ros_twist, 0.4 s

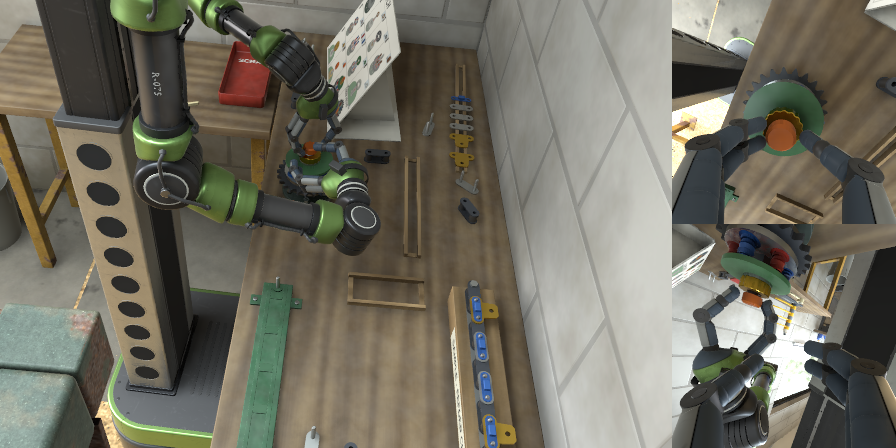R 253 35 1011, -67 70 -23, -60 -70 -39, 43, tips 0 -31 146, 12 30 146, -12 30 147. L 250 141 956, -5 -3 -100, 90 43 -5, 35, tips 0 26 145, 12 -27 146, -12 -27 146. Base. Camera 335 -987 1894, -1 69 -72, 99 9 8

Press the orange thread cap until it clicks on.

right_twist: {linear: {x: 0.000, y: 0.000, z: 0.000}, angular: {x: 0.00, y: 0.00, z: 0.00}}
right_gripper: {position: 0.044}
right_thumb: {thumb_x: 0.000, thumb_y: 0.000, thumb_z: 0.000}
right_index: {index_x: 0.000, index_y: 0.000, index_z: 0.000}
right_middle: {middle_x: 0.000, middle_y: 0.000, middle_z: 0.000}
left_twist: {linear: {x: -0.001, y: 0.001, z: 0.013}, angular: {x: 0.00, y: 0.00, z: 0.00}}
left_gripper: {position: 0.039}
left_thumb: {thumb_x: 0.000, thumb_y: 0.000, thumb_z: 0.000}
left_index: {index_x: 0.000, index_y: 0.000, index_z: 0.000}
left_middle: {middle_x: 0.000, middle_y: 0.000, middle_z: 0.000}
cmd_vel: {linear: {x: 0.000, y: 0.000}, angular: {z: 0.000}}
